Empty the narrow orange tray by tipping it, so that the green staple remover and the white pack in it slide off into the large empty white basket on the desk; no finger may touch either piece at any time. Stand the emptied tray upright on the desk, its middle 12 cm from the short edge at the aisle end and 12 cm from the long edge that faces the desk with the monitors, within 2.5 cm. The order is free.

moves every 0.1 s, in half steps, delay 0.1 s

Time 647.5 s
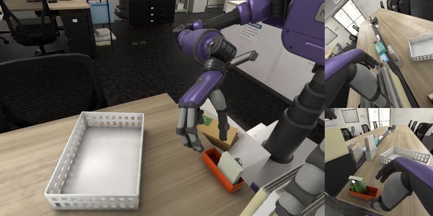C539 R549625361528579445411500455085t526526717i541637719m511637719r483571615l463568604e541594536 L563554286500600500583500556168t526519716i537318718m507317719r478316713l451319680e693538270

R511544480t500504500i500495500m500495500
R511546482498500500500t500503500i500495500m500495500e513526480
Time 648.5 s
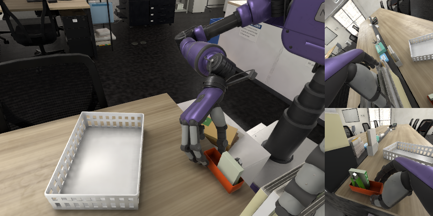C539 R552639356528579445411500454056t526539717i541621719m511621719r483571615l463568604e545602532 L563554286500600500583500556168t526519716i537318718m507317719r478316713l451319680e693538270

Rt500504500i500495500m500495500
Rt500504500i500495500m500495500
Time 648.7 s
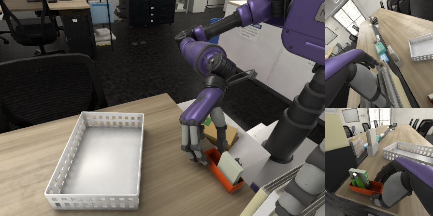C539 R552639356528579445411500454049t527541718i541617719m511617719r483571615l463568604e545602532 L563554286500600500583500556168t526519716i537318718m507317719r478316713l451319680e693538270

Rt500499500i500495500m499500500
Rt500504499i500499499m500499499
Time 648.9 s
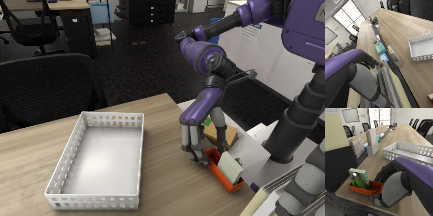C539 R551639356528579445411500454047t527542718i541615720m511615720r483571615l463568604e545602532 L563554286500600500583500556168t526519716i537318718m507317719r478316713l451319680e693538270

Rt500512498i499497499m500496498r500500496l501501496
R502492500t501519496i499494498m500492497r500500495
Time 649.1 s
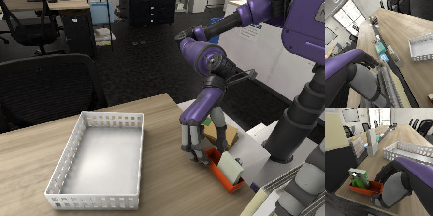C539 R551639356528579445411500455047t527542718i542614719m511615719r483571615l463568604e545602532 L563554286500600500583500556168t526519716i537318718m507317719r478316713l451319680e693538270

R502484500t501518496i499492498r500500495l501501495
R502470502t502518496i499491498m499491497r499500495l501501496
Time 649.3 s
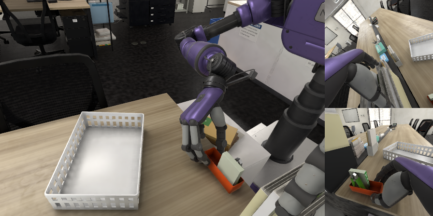C539 R551638355528579445411500455045t526544717i541615719m511615719r483571611l463569600e545602532 L563554286500600500583500556168t526519716i537318718m507317719r478316713l451319680e693538270

R502460502r499501495l501501496
R502450502r500501495l501501496
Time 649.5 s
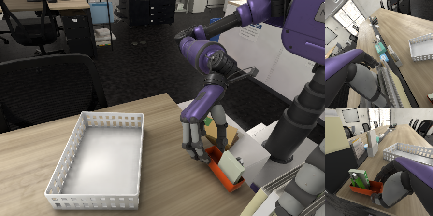C539 R551635356528579445411500455044t526544717i541615719m511615719r483571608l463570598e544601532 L563554286500600500583500556168t526519716i537318718m507317719r478316713l451319680e693538270

R504448500r500501495l500501496
R502454500e487474485
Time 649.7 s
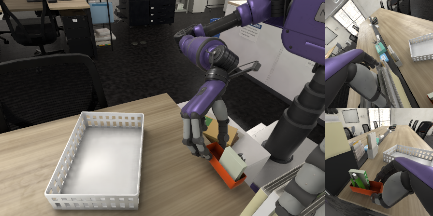C539 R552630356528579445411500455044t526544717i541614719m510615719r483571605l463571595e543599531 L563554286500600500583500556168t526519716i537318718m507317719r478316713l451319680e693538270

R502464500r499501495l500501496e489478486
R502480500
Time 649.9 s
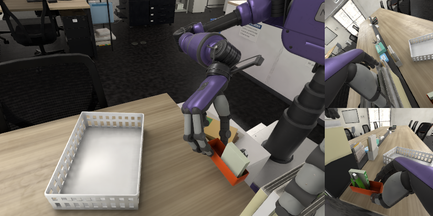C539 R552625356528579445411500455044t526544717i541614719m510615719r483571603l462571593e542596530 L563554286500600500583500556168t526519716i537318718m507317719r478316713l451319680e693538270

Rr500502497l500501497
Rr500502498l500501498
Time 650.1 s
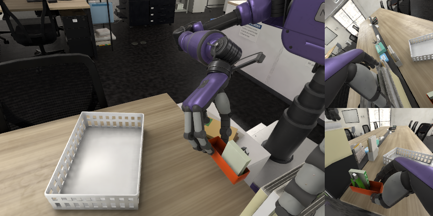C539 R551624356528579445411500455044t526544717i541614719m510615719r482572600l462572591e541594530 L563554286500600500583500556168t526519716i537318718m507317719r478316713l451319680e693538270

R502498502
Rr499503498
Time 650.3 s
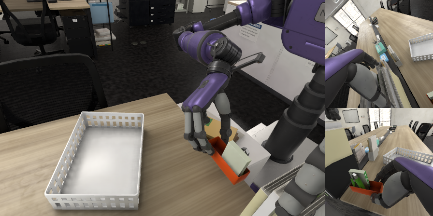C539 R552624355528579445411500454044t526544717i541614719m510615719r483573599l461573590e541595530 L563554286500600500583500556168t526519716i537318718m507317719r478316713l451319680e693538270

hold
R498494502
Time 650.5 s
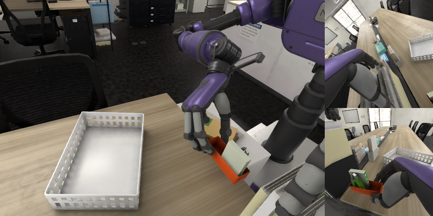C539 R551624356528579445411500454044t526544717i541614719m510615719r483574598l461573589e541595530 L563554286500600500583500556168t526519716i537318718m507317719r478316713l451319680e693538270

R490486504
R474474509500500500500
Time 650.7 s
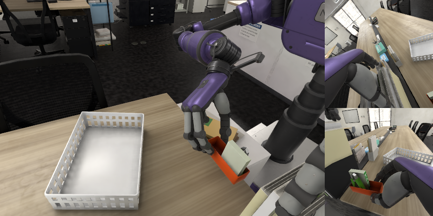C539 R551623356528579445411500455044t526544717i541614719m510615719r482575598l461573589e541594530 L563554286500600500583500556168t526519716i537318718m507317719r478316713l451319680e693538270

R453462514502500500500
R431450519504500502500
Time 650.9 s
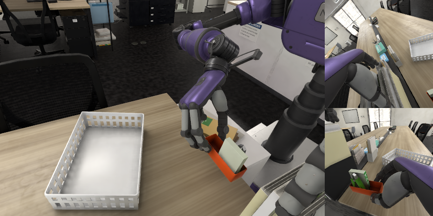C539 R547621357528579446411500455044t526544717i541614719m510615719r482575598l461573589e540593531 L563554286500600500583500556168t526519716i537318718m507317719r478316713l451319680e693538270

R417446523504500502500
R411448527506500502500e482450511
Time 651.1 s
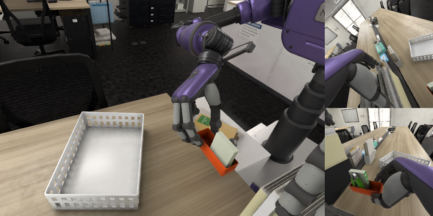C539 R539616359527580447411500454044t526544717i541614719m510615719r482575598l461573589e538589532 L563554286500600500583500556168t526519716i537318718m507317719r478316713l451319680e693538270

R407452526506500504500e484452507
R403458526506500506500e488460502
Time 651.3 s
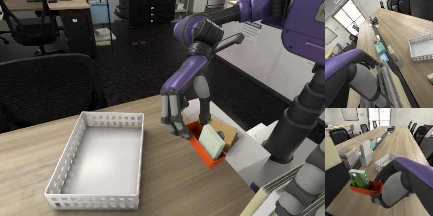C539 R529611362527582449411501454044t526544717i541614719m510615719r482575598l461573589e536583534 L563554286500600500583500556168t526519716i537318718m507317719r478316713l451319680e693538270

R403468528506502506500e490468498
R401476528508502506500
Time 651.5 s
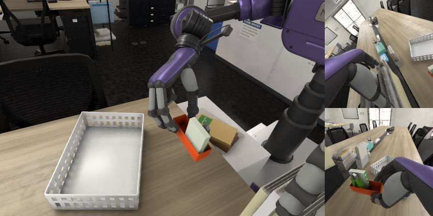C539 R519607364526584452412501453044t526544717i541614719m510615719r482575598l461573589e535577536 L563554286500600500583500556168t526519716i537318718m507317719r478316713l451319680e693538270

R401482528508504506500
R399482526510504508500
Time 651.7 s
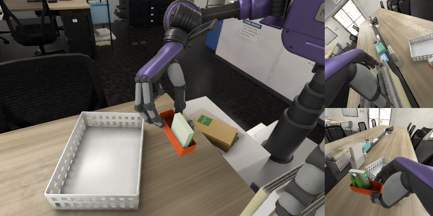C539 R507605367525586456412501453044t527544717i541614719m510615719r482575598l461573589e533573537 L563554286500600500583500556168t526519716i537318718m507317719r478316713l451319680e693538270

R401482526510504510500
R401480524512504510500e491470466
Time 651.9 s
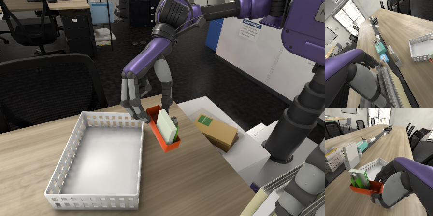C539 R496604370523588459412501453044t527544717i541614719m510615719r482575598l461573589e533570536 L563554286500600500583500556168t526519716i537318718m507317719r478316713l451319680e693538270

R401482524514504511500e492468460
R401480520518502513500e492464446
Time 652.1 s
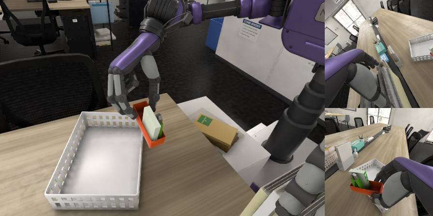C539 R485602373521591464412502453044t527544717i541614719m510615719r482575598l461573589e532566534 L563554286500600500583500556168t526519716i537318718m507317719r478316713l451319680e693538270

R403484516521502517500
R407490512525504521500
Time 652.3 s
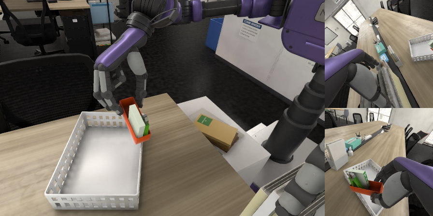C539 R474601376519594471412503452044t527544717i541614719m510615719r482575598l461573589e531562530 L562554286500600500583500556168t526519716i537318718m507317719r478316713l451319680e693538270

R416504507529504523500
R426514501531504523500
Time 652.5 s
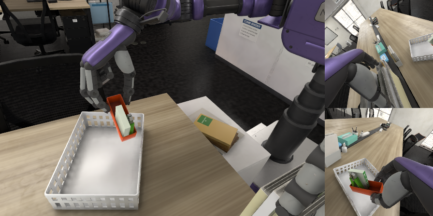C539 R463601378513597481412503453044t527544717i541614719m510615719r482575598l461573589e530557523 L563554286500600500583500556168t526519716i537318718m507317719r478316713l451319680e693538270

R440522494533504525500
R454522488533504525500
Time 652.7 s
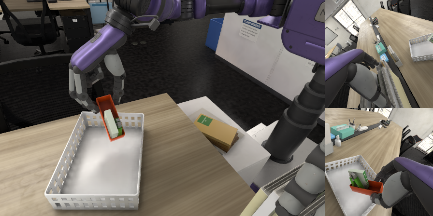C539 R455603378508599493412504453044t527544717i541614719m510615719r482575598l461573589e530552514 L563554286500600500583500556168t526519716i537318718m507317719r478316713l451319680e693538270

R467518483531502527500e518476389
R481512477531500527500
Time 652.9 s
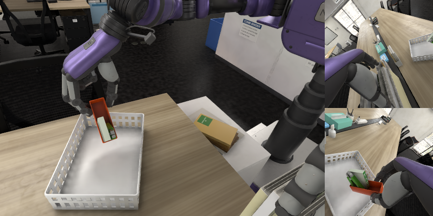C539 R449606378501600506411504454044t527544717i541614719m510615719r482575598l461573589e531549504 L563554286500600500583500556168t526519716i537318718m507317719r478316713l451319680e693538270

R499512472533500525500
R513512466533500525500
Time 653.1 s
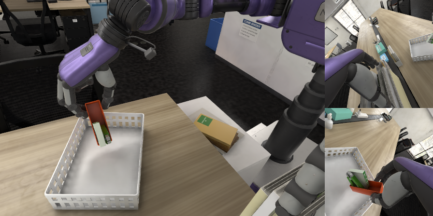C539 R447607376494598518411503454044t527544717i541614719m510615719r482575598l461573589e533545495 L563554286500600500583500556168t526519716i537318718m507317719r478316713l451319680e693538270

R522510461533500525500
R526502459533498525500
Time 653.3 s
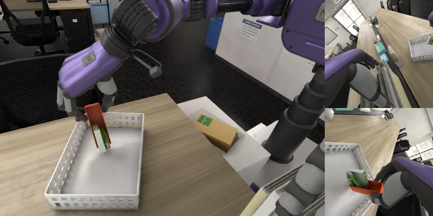C539 R447609373487595530411502455044t527544717i541614719m510615719r482575598l461573589e536544484 L563554286500600500583500556168t526519716i537318718m507317719r478316713l451319680e693538270

R528494457533498523500
R525488465531498521500
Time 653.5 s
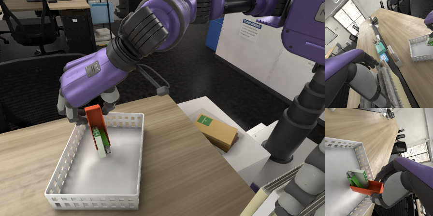C539 R448609371482590539411502455044t527544717i541614719m510615719r482575598l461573589e541542473 L562554286500600500583500556168t526519716i537318718m507317719r478316713l451319680e693538270

R521488479527498519500
R508490502523498517500t500517497i499490498m500492498
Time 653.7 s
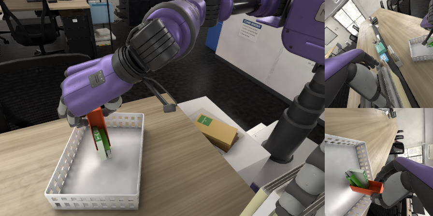C539 R450607367476582552411502455044t527544717i541614719m510614719r482575598l461573589e547541461 L563554286500600500583500556168t526519716i537318718m507317719r478316713l451319680e693538270

R495494526518498513500
R487494537512498508500
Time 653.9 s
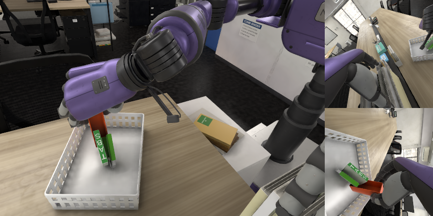C539 R450606368471576559411501455044t527544717i541614720m511615719r482575598l461573589e551541455 L563554286500600500583500556168t526519716i537318718m507317719r478316713l451319680e693538270

R487490535510498506500
R495478520514500507500
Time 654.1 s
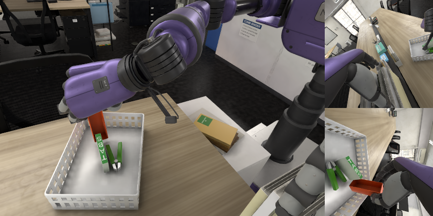C539 R448605373468572561411500454044t526544718i541614720m511614719r482575598l461573589e550542457 L562554286500600500583500556168t526519716i537318718m507317719r478316713l451319680e693538270

R506464500518500509500
R515458487518500509500
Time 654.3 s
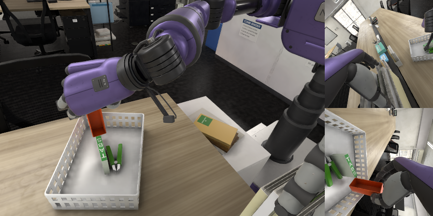C539 R447603375467568565411500454044t526544718i541614720m511615719r482575598l461573589e550541457 L562554286500600500583500556168t526519716i537318718m507317719r478316713l451319680e693538270

R516464489514500507500
R512476494508500504500
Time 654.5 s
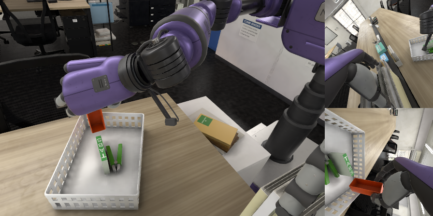C539 R447598373465563569411501455044t526544718i541614720m511615719r482575598l461573589e554540452 L563554286500600500583500556168t526519716i537318718m507317719r478316713l451319680e693538270

hold
hold
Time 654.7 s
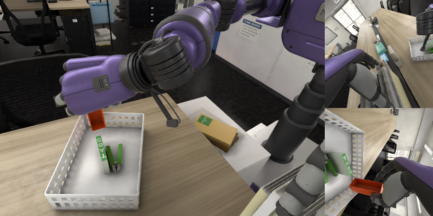C539 R448596372465561571411501455044t526544718i541614720m511615719r482575598l461573589e557539448 L563554286500600500583500556168t526519716i537318718m507317719r478316713l451319680e693538270

R506498504500498502500
hold
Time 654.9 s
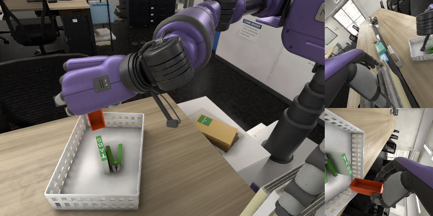C539 R448596372464561571411501455044t526544718i541614720m511615719r482575598l461573589e557539448 L563554286500600500583500556168t526519716i537318718m507317719r478316713l451319680e693538270

R506498506
R506498506
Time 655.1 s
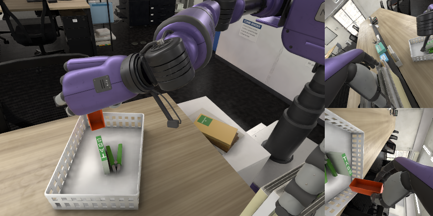C539 R448596372464561571411500454044t526544718i541614720m511615719r482575598l461573589e557539448 L563554286500600500583500556168t526519716i537318718m507317719r478316713l451319680e693538270

hold
R504492504t502518496i499491497
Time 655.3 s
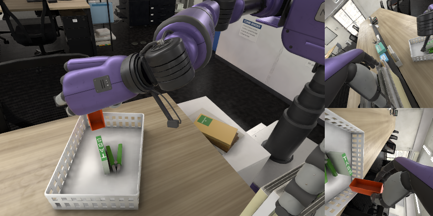C539 R448596372464561571411500454044t526544718i541614720m511615719r482575598l461573589e556540449 L563554286500600500583500556168t526519716i537318718m507317719r478316713l451319680e693538270

R504480506496500498500
R502466510488500494500e508486494
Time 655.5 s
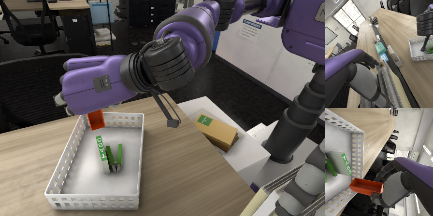C539 R448595372464561571411500454044t526544718i542614719m511614719r482575598l461573589e557539448 L563554286500600500583500556168t526519716i537318718m507317719r478316713l451319680e693538270

R499452518480500489500e489474518
R497446526472500487500e475474535
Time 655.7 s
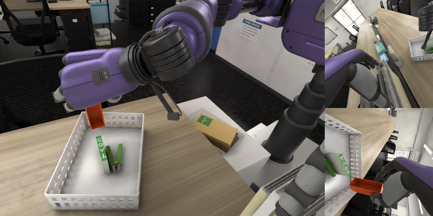C539 R448592373465565567411500454044t526544718i542614719m511614719r482575598l461573589e554537452 L563554286500600500583500556168t526519716i537318718m507317719r478316713l451319680e693538270

R499448530469502483500e470482551
R503458538467502479500e466488559
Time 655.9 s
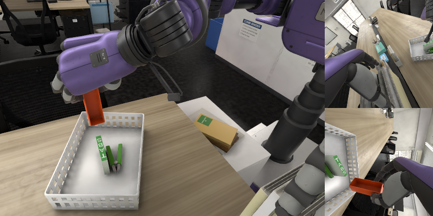C539 R448586375467573560412498453044t526544718i542614719m511614719r482575598l461573589e548532460 L563554286500600500583500556168t526519716i537318718m507317719r478316713l451319680e693538270

R508476540467502477500e465502565
R508480542467504479500e469508571
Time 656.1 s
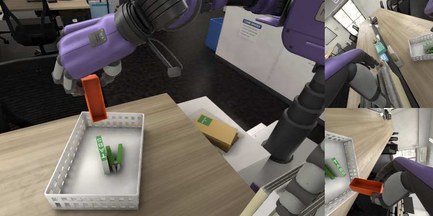C539 R449584378472582550412498453044t526544718i542614719m511614719r482575598l461573589e542530471 L563554286500600500583500556168t526519716i537318718m507317719r478316713l451319680e693538270

R514486547467504479500
R518492549467504479500
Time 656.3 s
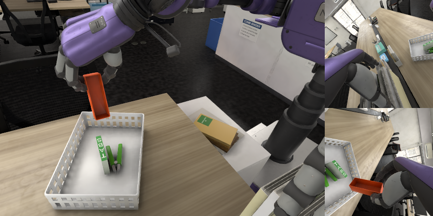C539 R450583382477589539412498453044t526544718i542614719m511614719r482575598l461573589e537530484 L562554286500600500583500556168t526519716i537318718m507317719r478316713l451319680e693538270

R518506551469502477500
R520514553469502477500
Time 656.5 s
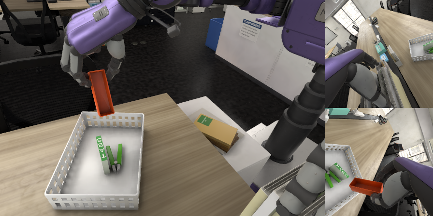C539 R452582386482595527412497453044t526544718i542614719m511614719r482575598l461573589e533532497 L563554286500600500583500556168t526519716i537318718m507317719r478316713l451319680e693538270

R524516555469502477500
R528516557469502477500e491546584
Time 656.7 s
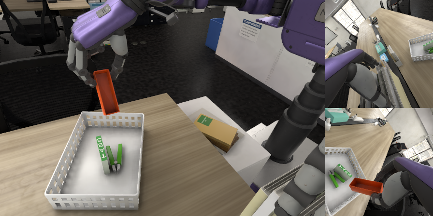C539 R455584391488598515412497453044t526544718i542614719m511614719r482575598l461573589e530537509 L562555286500600500583500556168t526519716i537318718m507317719r478316713l451319680e693538270

R532518559469502477500e497548588
R534524559469502475500e503554588
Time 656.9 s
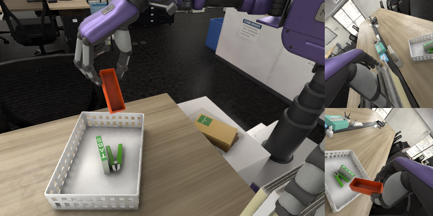C539 R458586396495600503411497454044t526544718i542614719m511614719r482575598l461573589e529542522 L563554286500600500583500556168t526519716i537318718m507317719r478316713l451319680e693538270

R536526561469500475500e508556590
R538530564469500477500e516556597
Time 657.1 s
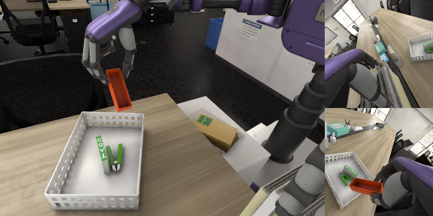C539 R463589401502600491411497454044t526544718i542614719m511614719r482575598l461573589e529547535 L563554286500600500583500556168t526519716i537318718m507317719r478316713l451319680e693538270

R542532564469500477500
R547536566467500477500
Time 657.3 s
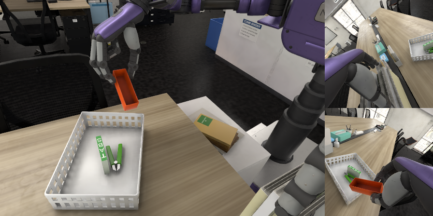C539 R467592407508597479411497454044t526544718i542614719m511614719r482575598l461573589e531553549 L563554286501600500583500556168t526519716i537318718m507317719r478316713l451319680e693538270

R549544566467500477500
R553554568469500479500
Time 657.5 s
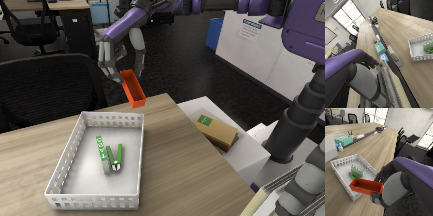C539 R473596413514593467411498455044t526544718i542614719m511614719r482575598l461573589e535558562 L563554286501600500583500556168t526519716i537318718m507317719r478316713l451319680e693538270

R557560570469498479500
R557568566473498479500e552526594
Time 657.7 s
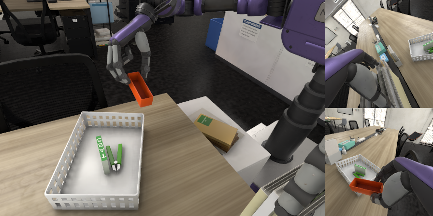C539 R479602419520588457411497455044t526544718i542614719m511614719r482575598l461573589e541563576 L562554286501600500583499556168t526519716i537318718m507317719r478316713l451319680e693538270

R550578558477500481500
R544590548483500485500
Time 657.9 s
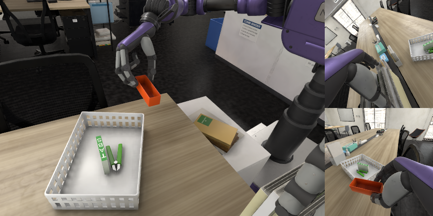C539 R485609425525582448411498455044t526544718i542614719m511614719r482575598l461573589e548565589 L563554286501600500583499556168t526519716i537318718m507317719r478316713l451319680e693538270

R538598540488500490500
R533596531492500492500
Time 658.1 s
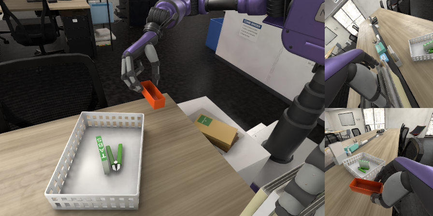C539 R489616428527578444411498455044t526544718i542614719m511614719r482575598l461573589e554566598 L563554286501600500583500556168t526519716i537318718m507317719r478316713l451319680e693538270

R527590525t503518496
R519572519500500496500
